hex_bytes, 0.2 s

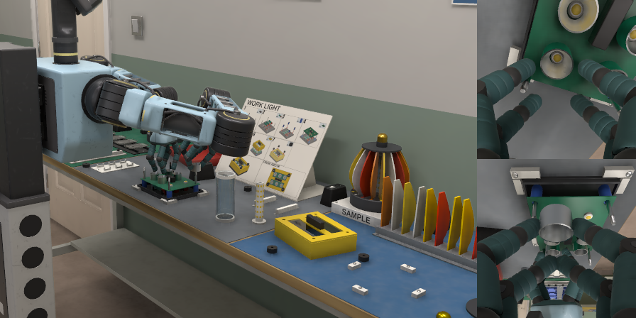R -124 488 1779, -31 88 36, -76 0 -65, 22, tips 19 -19 130, 19 19 131, -19 6 127, -19 -6 127. L -224 543 1898, 0 100 0, -50 0 -87, 35, tips 19 26 131, 19 -26 131, -19 -22 130, -19 22 130. Base. Camera 604, 1 26 97, 100 -2 0

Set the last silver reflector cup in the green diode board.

6D17E2771800800800EED80080080080080080080080080080080080070F70E6FE8017FF7B6B0C8008008008008008008007F480480080C804800800800
